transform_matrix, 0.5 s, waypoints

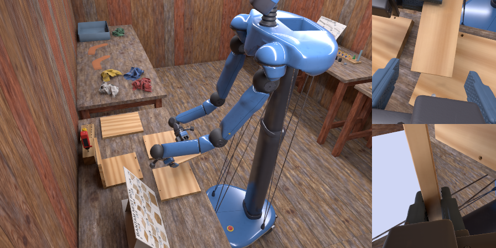R 372 -19 137, -38 82 -42, 18 -39 -91, 22. L 488 73 176, -37 -56 -74, -38 82 -42, 94. Base. Camera 551 1254 1300, -9 -80 -60, -99 11 2
right matrix: 0.906 0.177 -0.384 0.372 0.423 -0.386 0.820 -0.019 -0.004 -0.905 -0.425 0.137; gripper: 0.022
left matrix: -0.846 -0.384 -0.370 0.488 -0.130 0.821 -0.556 0.073 0.518 -0.422 -0.744 0.176; gripper: 0.094
base: 0.000 0.000 0.000

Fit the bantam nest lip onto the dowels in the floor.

right matrix: 0.864 0.293 -0.410 0.384 0.502 -0.429 0.751 -0.026 0.044 -0.854 -0.518 0.130; gripper: 0.000
left matrix: -0.794 -0.533 -0.293 0.485 -0.295 0.758 -0.582 0.073 0.532 -0.376 -0.759 0.178; gripper: 0.054
